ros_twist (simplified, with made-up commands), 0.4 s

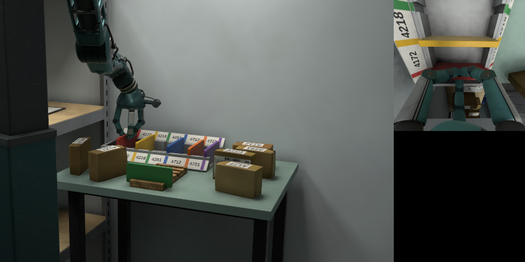R 523 249 65, -3 5 -100, -98 21 4, 5, tips 0 -8 149, 7 4 149, -14 8 152. Base. Camera -704 -906 455, 79 57 -22, 59 -81 2

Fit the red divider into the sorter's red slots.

twist: {linear: {x: -0.001, y: -0.001, z: -0.022}, angular: {x: 0.00, y: 0.00, z: 0.00}}
gripper: {position: 0.000}
thumb: {thumb_x: 0.000, thumb_y: 0.000, thumb_z: 0.000}
index: {index_x: 0.000, index_y: 0.000, index_z: 0.000}
middle: {middle_x: 0.000, middle_y: 0.000, middle_z: 0.000}
cmd_vel: {linear: {x: 0.000, y: 0.000}, angular: {z: 0.000}}
